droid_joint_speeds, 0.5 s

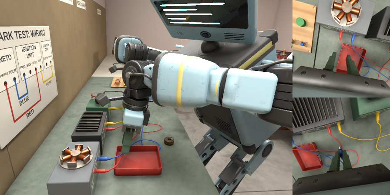R joints 136 27 -89 114 -81 93 -73, 441 -82 134, 9 -4 -100, -35 -94 1, 10. L joints 141 38 -102 104 97 -79 45, 542 156 118, 17 -6 -98, -34 -94 0, 32. Torso joints 320. Base. Camera 691 591 436, -40 -85 -35, -91 42 4

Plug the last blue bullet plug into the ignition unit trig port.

[-0.18, -0.53, -0.15, -0.63, -0.22, -0.16, -0.10, 1.00, 0.22, 0.68, 0.13, 0.47, 0.09, -0.23, -0.18, 0.71, 0.004, 0.000, 0.000, 0.000]
